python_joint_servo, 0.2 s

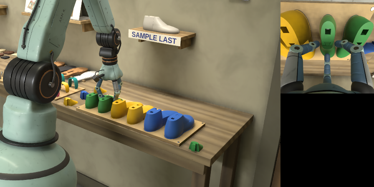R joints -9 13 124 -5 27 -48, 383 60 55, 9 0 -100, 48 87 5, 43, tips 0 -32 147, 28 16 146, -21 12 144. Torso joints 205. Base. Camera -596 -747 552, 77 53 -35, 57 -82 3
arm.servo_j([-0.155, 0.233, 2.168, -0.088, 0.471, -0.837])
arm.gripper.move(0.043)
arm.move_thumb(0.000, -0.032, 0.147)
arm.move_index(0.028, 0.016, 0.146)
arm.move_middle(-0.021, 0.012, 0.144)
torso.move(0.205)
base.move(0.000, 0.000, 0.000)

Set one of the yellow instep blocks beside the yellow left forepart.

arm.gripper.move(0.048)
arm.move_thumb(0.000, -0.033, 0.146)
arm.move_middle(-0.027, 0.015, 0.146)
